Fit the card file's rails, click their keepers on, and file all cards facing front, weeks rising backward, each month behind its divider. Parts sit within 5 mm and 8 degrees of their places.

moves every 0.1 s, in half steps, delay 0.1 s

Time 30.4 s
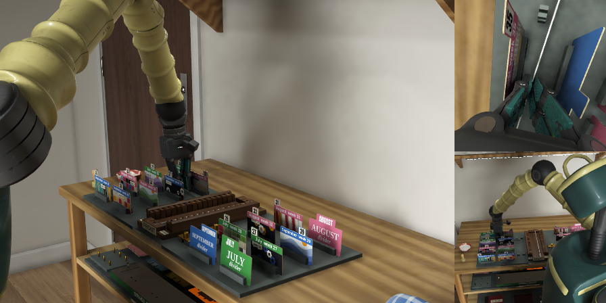C513 R465626681509599505413510452008e447485592

R500500500500500500492
hold
hold
hold
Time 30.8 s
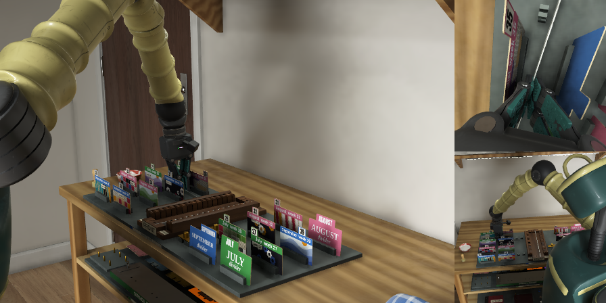C513 R465626681509599505413510452002e447485592

hold
hold
R497482499
R496460498
R495438496
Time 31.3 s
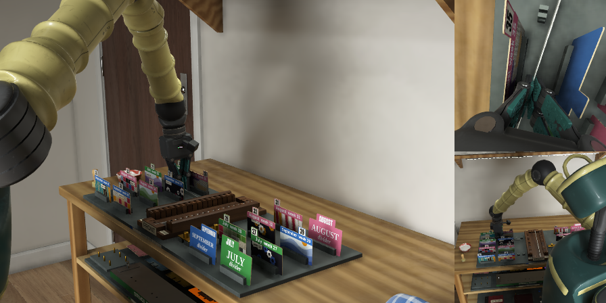C513 R465625681509599505413510452002e446484592

R494428494
R496426493500502500500
R498432489500504500500
R504452473501516502500
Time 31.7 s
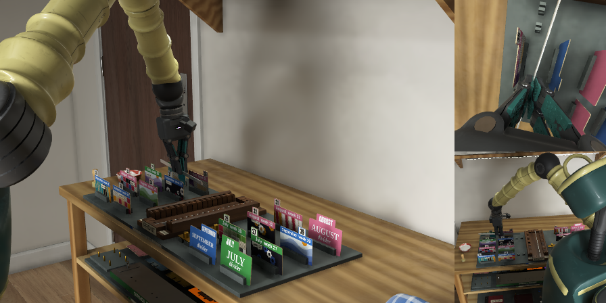C513 R464608680509599505413511453002e444471585

R511474455499528503500
R515488450499532503500
R514494455501534502500
R514496458502536503500
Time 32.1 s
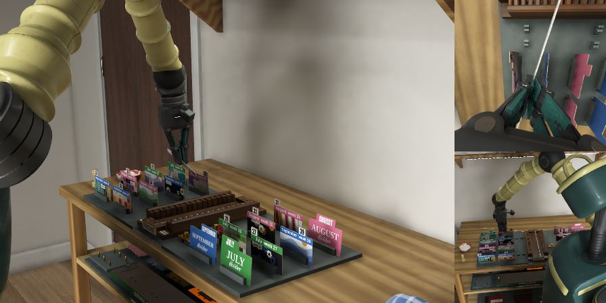C513 R466603672509600504406510469002e443465581

R512498459500536504500
R515498460499534503500
R514500458501534502500
R511500457501534502500
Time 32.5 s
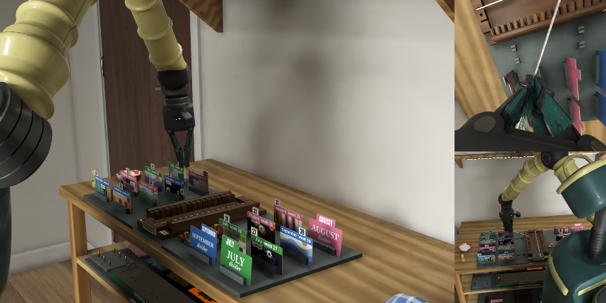C513 R470602661507600503400507499002e440460577

R512500459501534502500
R512500459499536503500
R512500459499536503500
R512498459501534502500
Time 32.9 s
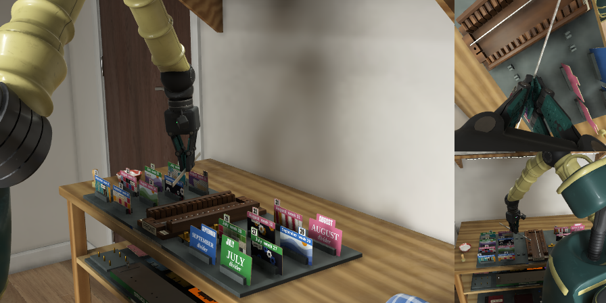C513 R473603652506600502404506526002e438456574

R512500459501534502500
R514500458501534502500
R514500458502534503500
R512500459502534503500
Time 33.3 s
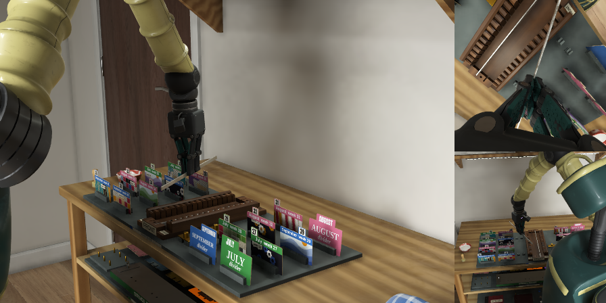C513 R475603643505600502414504551002e436453571

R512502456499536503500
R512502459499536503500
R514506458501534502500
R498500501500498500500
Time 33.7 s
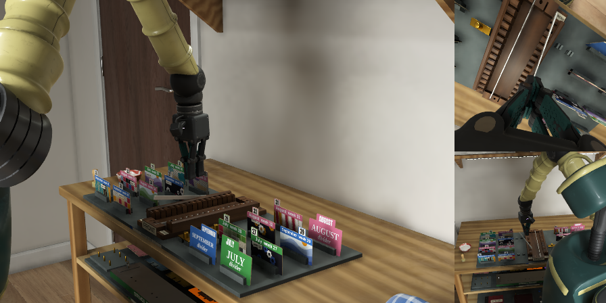C513 R478603634504600502431501572000e436450569

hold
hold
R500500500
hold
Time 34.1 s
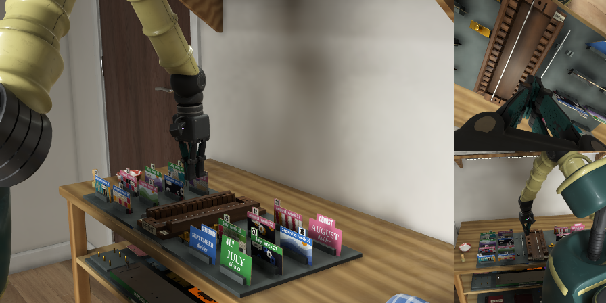C513 R478603635504600502428502569000e436451569

R500500500500500500514
R495500508500506500509e503502501
R488498515499514503500e510504501
R487496520499520506500e506506506
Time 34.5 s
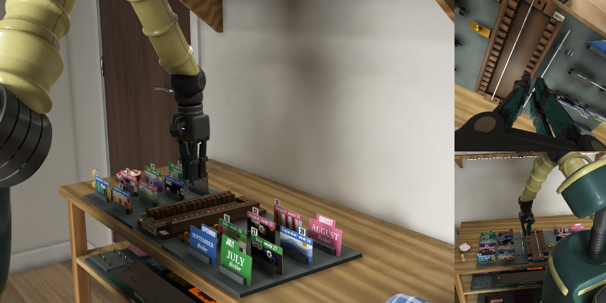C513 R477603635504600502429501571009e436451570

R485496524499524506500e503508508
R485498521498520504500e508506505
R490500514499510503500e513504501
R496500505501504502500e509502499
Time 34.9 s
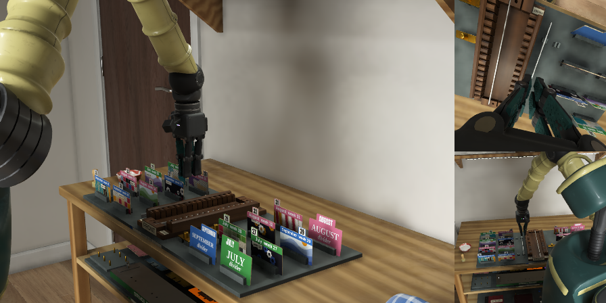C513 R474602640500600500442500582008e438453571

R498500501500502500500e504500500
Re502500499
hold
hold
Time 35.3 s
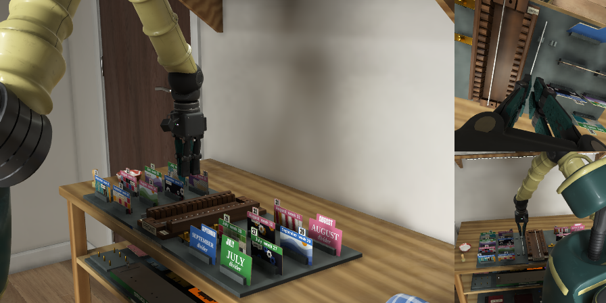C513 R474602641500600500443500582008e438453571

R502512499
R500530500
R501550502
R501560502
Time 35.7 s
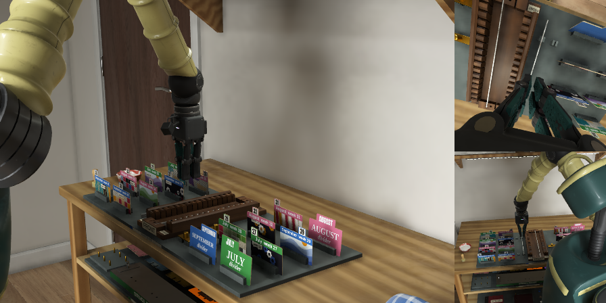C513 R474606641500600500443500582008e439455572

R500556500
R499544498
R500532500
R500526500
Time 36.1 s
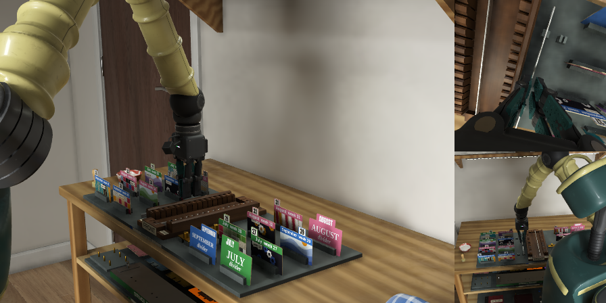C513 R474619641500600500443500582008e443463579

R500522500
R499518498
R499510498
hold
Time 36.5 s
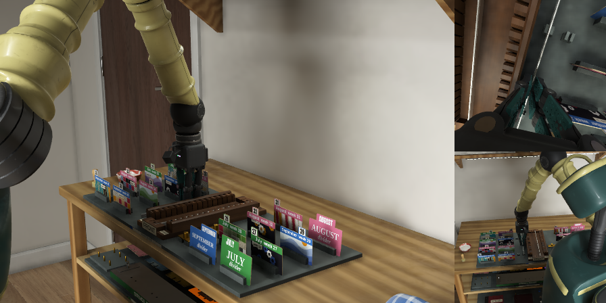C513 R474623641500600500443500582008e444465580

R498500501500500500492
hold
hold
hold
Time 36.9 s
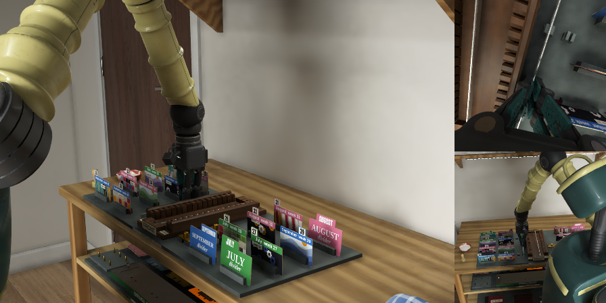C513 R474623641500600500443500582003e444465580

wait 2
R500482500
R500464500
R501444497
R504436491
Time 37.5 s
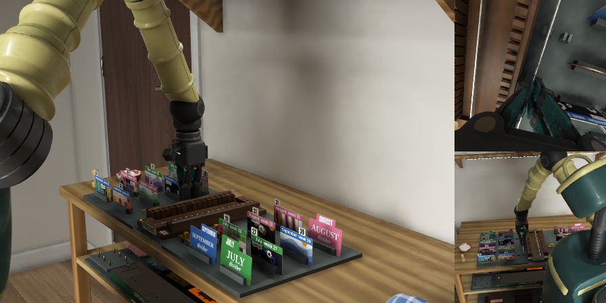C513 R474620641500600500443500582002e443463579

R514448470499500498500
R523468447501500497500
R529488434503500498500
R529504434
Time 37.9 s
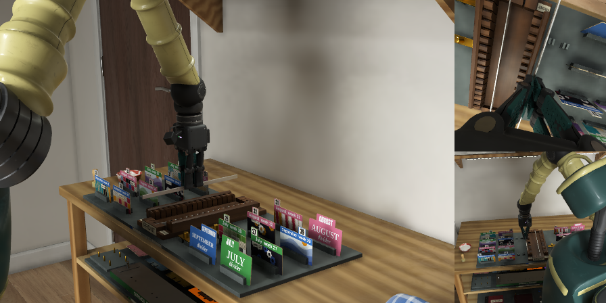C513 R478608633502600501443500582002e443452569

R520526454501500497500
R511542476
R504538491
R501520497
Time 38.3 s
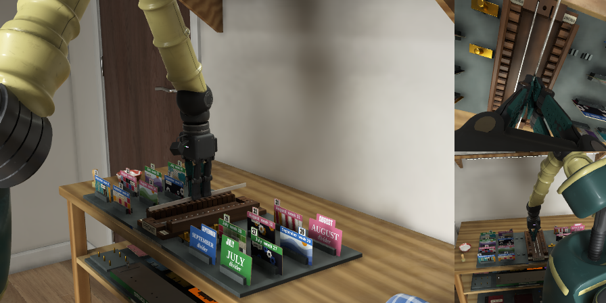C513 R481614624503600502443500582002e447453568

hold
R500500500
hold
hold
